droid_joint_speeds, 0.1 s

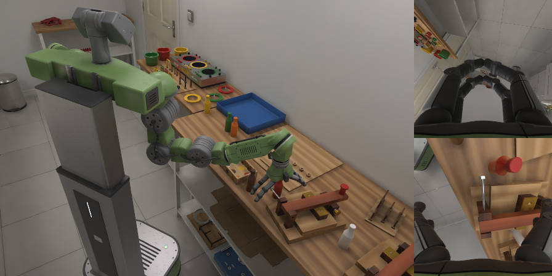R joints 80 -1 90 31 67 -149 29, 183 -665 125, 11 -11 -99, 70 -70 15, 126, tips 19 -100 128, 18 101 129, -18 101 130, -18 -101 129. L joints 65 -24 91 82 77 -138 -26, 357 549 263, 61 35 -71, -74 57 -35, 0, tips 18 8 146, 18 -5 146, -18 -6 146, -18 7 146. Torso joints 649. Base. Camera -672 -759 961, 72 35 -59, 46 -89 4

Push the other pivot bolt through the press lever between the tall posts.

[0.00, 0.16, -0.05, -0.12, 0.01, -0.14, 1.24, 0.00, 0.000, 0.000, 0.000, 0.000, 0.000, 0.000, 0.000, 0.000, 0.000, 0.000, 0.000, 0.000, 0.00, 0.00, 0.01, -0.01, 0.01, -0.01, 0.01, 1.00, 0.000, 0.000, 0.000, 0.000, 0.000, 0.000, 0.000, 0.000, 0.000, 0.000, 0.000, 0.000, -0.004, 0.000, 0.000, 0.00]
